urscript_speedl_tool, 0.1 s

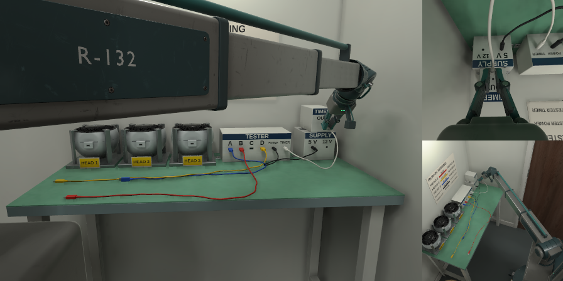R 412 166 980, -3 73 68, -100 0 -5, 11. Base. Camera 313, 0 22 98, 100 1 0

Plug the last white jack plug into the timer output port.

speedl(in_tool([-0.025, -0.004, 0.000, -0.05, 0.05, -0.01]), a=5)
rq_move(255)
set_base([0.000, 0.000, 0.00])
